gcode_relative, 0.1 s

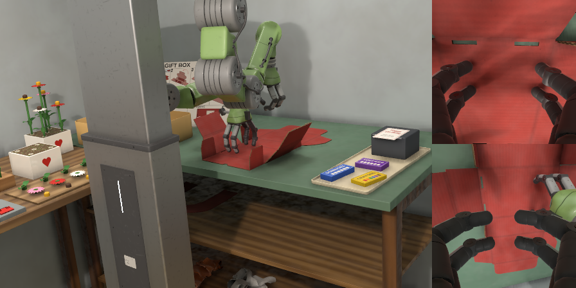R 453 -47 177, 3 16 -99, 6 99 16, 24, tips 18 -20 131, 18 20 131, -18 21 131, -18 -20 131. L 479 87 17, 0 0 -100, 100 -6 0, 78, tips 18 47 147, 18 -48 146, -18 -47 147, -18 47 147. Base. Camera -1070 -1141 629, 72 63 -29, 63 -77 -9

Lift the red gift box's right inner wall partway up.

T1 G91 G1 X-17.1 Y-4.4 Z-2.3 A-0.7 B-2.7 C0.1 S23.9
T2 G91 G1 X0.0 Y0.0 Z0.0 A0.0 B0.0 C0.0 S63.7
